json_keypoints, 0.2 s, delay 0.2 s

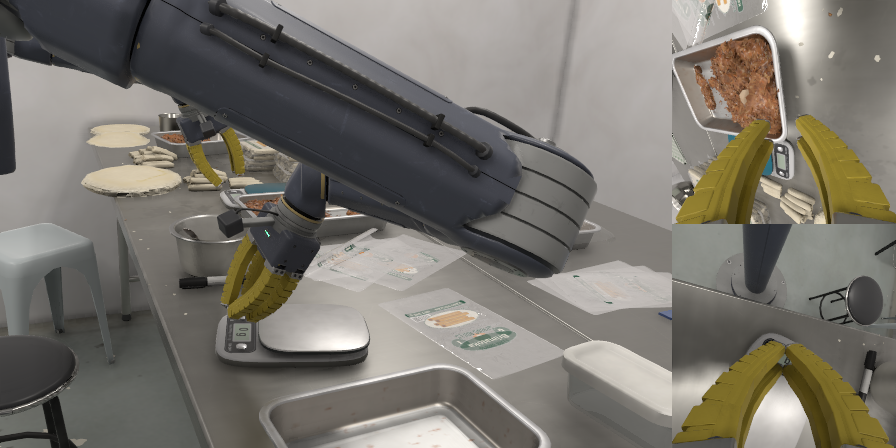R 371 -111 828, -29 37 -88, 33 90 28, 0. L 714 336 873, 36 -19 -91, -84 36 -41, 31. Camera -180 -767 1243, 71 63 -31, 67 -74 5
{"right": {"points": [406.2, -155.6, 933.7, 368.1, -119.9, 825.2, 374.6, -101.8, 830.7]}, "left": {"points": [670.6, 359.2, 983.0, 692.4, 345.2, 863.1, 735.1, 326.8, 883.8]}}

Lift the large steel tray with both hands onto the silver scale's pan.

{"right": {"points": [454.0, -172.7, 965.5, 415.4, -137.0, 857.1, 421.9, -118.9, 862.6]}, "left": {"points": [687.8, 356.6, 950.4, 713.7, 345.6, 831.1, 755.6, 328.4, 852.2]}}
